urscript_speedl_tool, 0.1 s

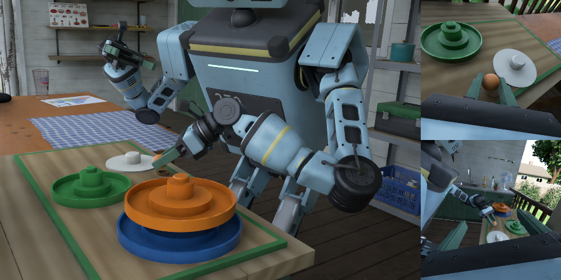R -216 118 1257, 52 7 -85, -78 -37 -50, 110. L -111 333 980, -80 60 5, 7 0 100, 34. Camera 381, 1 27 96, 100 -4 0

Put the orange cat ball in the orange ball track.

speedl(in_tool([0.000, 0.000, 0.000, 0.00, 0.00, 0.00]), a=5) # right
rq_move(0) # right
speedl(in_tool([0.048, -0.176, -0.108, 0.30, 0.00, -0.22]), a=5) # left
rq_move(189) # left
